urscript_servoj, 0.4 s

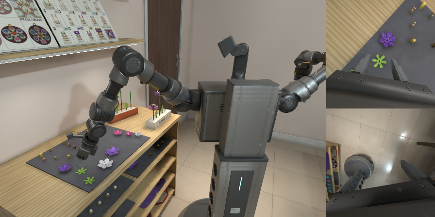R joints -5 128 3 117 -68 31 127, 361 -519 184, 0 0 -100, 0 -100 0, 110. L joints 36 145 -129 111 5 -3 -31, -149 741 56, -1 46 -89, 100 2 -1, 58. Torso joints 601. Base. Camera -932 370 654, 92 -1 -38, -1 -100 1
servoj([-0.0871, 2.2281, 0.0593, 2.0504, -1.1903, 0.5490, 2.2088]) # right
rq_move(0) # right
servoj([0.6248, 2.5265, -2.2486, 1.9445, 0.0833, -0.0550, -0.5496]) # left
rq_move(121) # left
set_torso([0.601])
set_base([0.000, 0.000, 0.0000])

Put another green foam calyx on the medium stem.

servoj([-0.0889, 2.2306, 0.0620, 2.0506, -1.1902, 0.5504, 2.2110]) # right
servoj([0.6260, 2.4809, -2.2857, 1.9375, 0.1250, -0.0845, -0.5396]) # left
set_base([0.000, 0.000, -0.0002])
